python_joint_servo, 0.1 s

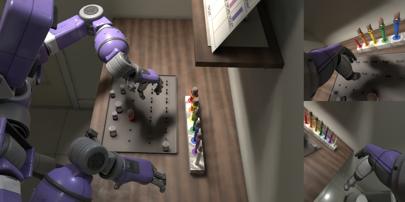R joints 130 83 -70 128 -97 87 -135, 430 -300 262, 0 0 -100, 100 -1 0, 96, tips 15 -12 123, 21 106 124, 4 106 125, -13 107 122. L joints 120 41 -89 120 54 -98 97, 516 127 132, 1 2 -100, -93 -37 -2, 44, tips 15 -17 124, 23 -76 125, 7 -76 125, -10 -40 66. Torso joints 394. Base. Camera 422 -679 1055, 8 64 -77, 99 -14 -1
right.servo_j([2.265, 1.441, -1.226, 2.240, -1.686, 1.525, -2.348])
right.gripper.move(0.096)
right.move_thumb(0.015, -0.012, 0.123)
right.move_index(0.021, 0.106, 0.124)
right.move_middle(0.004, 0.106, 0.125)
right.move_ring(-0.013, 0.107, 0.122)
left.servo_j([2.090, 0.718, -1.552, 2.095, 0.935, -1.707, 1.694])
left.gripper.move(0.044)
left.move_thumb(0.015, -0.017, 0.124)
left.move_index(0.023, -0.076, 0.125)
left.move_middle(0.007, -0.076, 0.125)
left.move_ring(-0.010, -0.040, 0.066)
torso.move(0.394)
base.move(0.000, 0.000, 0.000)

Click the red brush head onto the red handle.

right.servo_j([2.262, 1.442, -1.228, 2.241, -1.690, 1.523, -2.348])
left.servo_j([2.044, 0.747, -1.572, 2.264, 0.906, -1.726, 1.779])
left.move_thumb(0.014, -0.017, 0.124)
left.move_ring(-0.010, -0.041, 0.066)
torso.move(0.395)
